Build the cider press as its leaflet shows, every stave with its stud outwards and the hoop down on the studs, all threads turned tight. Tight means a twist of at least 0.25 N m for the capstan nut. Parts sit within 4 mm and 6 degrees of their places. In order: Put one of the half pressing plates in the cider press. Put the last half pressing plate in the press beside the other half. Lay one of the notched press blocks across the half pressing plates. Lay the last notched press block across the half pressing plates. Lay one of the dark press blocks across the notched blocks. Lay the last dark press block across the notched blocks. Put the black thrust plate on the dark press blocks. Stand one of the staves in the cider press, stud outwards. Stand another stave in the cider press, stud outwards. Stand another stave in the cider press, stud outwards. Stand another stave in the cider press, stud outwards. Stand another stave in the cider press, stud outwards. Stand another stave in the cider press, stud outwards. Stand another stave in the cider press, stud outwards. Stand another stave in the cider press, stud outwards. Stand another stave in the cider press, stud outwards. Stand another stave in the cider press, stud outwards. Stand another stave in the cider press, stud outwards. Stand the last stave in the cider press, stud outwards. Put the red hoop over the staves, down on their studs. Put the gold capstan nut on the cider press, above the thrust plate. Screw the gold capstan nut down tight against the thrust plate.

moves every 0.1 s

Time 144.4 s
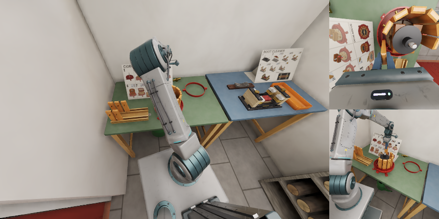C553 R499640416499600499522499402013e488549335

R517510505
R506509502500502500500
hold
hold
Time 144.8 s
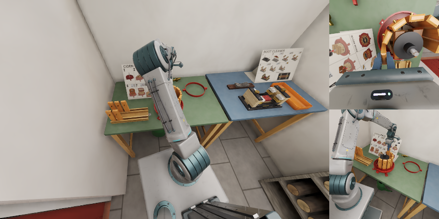C553 R506643417499600499511499401013e489551338

hold
R501506499
R503513498
R503518498
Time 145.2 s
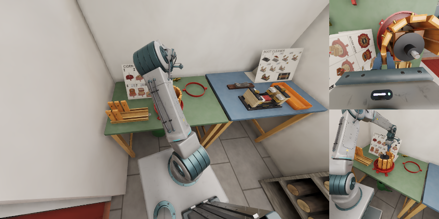C553 R506646417499600499511499401013e489551338

R501518500
R500516500
R500513500
R500507500500501500500
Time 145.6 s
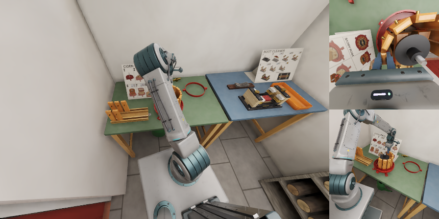C553 R506652417499600499511499401013e488554340

hold
hold
R500501500500500500512
hold
